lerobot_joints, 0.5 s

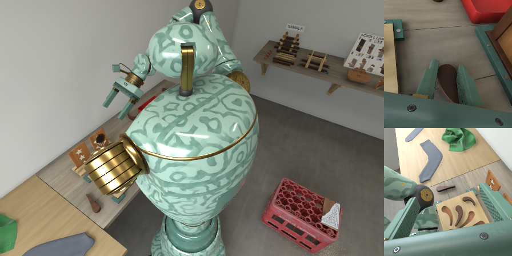R joints 137 18 -128 122 25 9 -98, 352 86 1160, -2 82 -58, 100 2 0, 90. L joints 43 -7 -98 79 12 -94 -60, 407 -141 822, 80 -16 -57, -20 -98 -1, 28. Torso joints 370. Base. Camera -262 324 1667, 47 -53 -71, -73 -69 3
{"right_j1.pos": 137.0, "right_j2.pos": 18.4, "right_j3.pos": -127.9, "right_j4.pos": 122.3, "right_j5.pos": 25.5, "right_j6.pos": 9.4, "right_j7.pos": -98.5, "right_grip.pos": 82, "left_j1.pos": 43.5, "left_j2.pos": -6.8, "left_j3.pos": -98.2, "left_j4.pos": 78.9, "left_j5.pos": 11.5, "left_j6.pos": -94.2, "left_j7.pos": -59.7, "left_grip.pos": 25, "t1.pos": 370.4, "forward.pos": 0.0, "left.pos": 0.0, "turn_left.pos": 0.0}

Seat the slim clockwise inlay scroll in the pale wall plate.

{"right_j1.pos": 134.2, "right_j2.pos": 26.6, "right_j3.pos": -127.3, "right_j4.pos": 124.7, "right_j5.pos": 25.1, "right_j6.pos": 6.4, "right_j7.pos": -99.6, "right_grip.pos": 82, "left_j1.pos": 46.3, "left_j2.pos": -4.7, "left_j3.pos": -98.5, "left_j4.pos": 85.1, "left_j5.pos": 12.9, "left_j6.pos": -96.1, "left_j7.pos": -61.0, "left_grip.pos": 16, "t1.pos": 369.7, "forward.pos": -0.1, "left.pos": 0.1, "turn_left.pos": 0.0}
